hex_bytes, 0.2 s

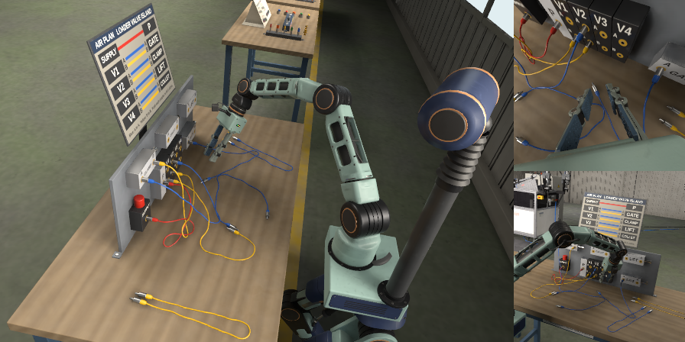R -81 842 1240, -42 87 -26, -55 -2 83, 34. Base. Camera 955, 6 59 81, 99 -11 0

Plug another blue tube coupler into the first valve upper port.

7BE7728DB8EB80667EC1A800800800
